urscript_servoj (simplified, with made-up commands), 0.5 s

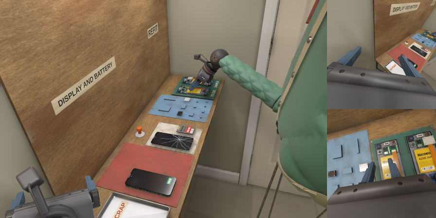R joints -10 17 36 103 42 -72 144, 571 -664 42, 62 5 -78, 9 -100 0, 36. L joints -17 9 13 140 56 -68 136, 534 234 283, 71 -59 -38, -67 -73 -13, 110. Torso joints 930. Base. Camera 192 428 665, 38 -75 -55, -91 -42 -6
right: servoj([-0.1665, 0.2908, 0.6211, 1.7968, 0.7257, -1.2493, 2.5211])
right: rq_move(171)
left: servoj([-0.2973, 0.1643, 0.2299, 2.4431, 0.9758, -1.1929, 2.3798])
left: rq_move(0)
set_torso([0.930])
set_base([0.000, 0.000, 0.0000])

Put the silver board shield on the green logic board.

right: servoj([-0.1857, 0.2066, 0.5685, 1.8670, 0.6542, -1.2152, 2.5566])
right: rq_move(160)
left: servoj([-0.2966, 0.1628, 0.2264, 2.4426, 0.9712, -1.1929, 2.3801])
set_base([0.000, 0.000, -0.0003])
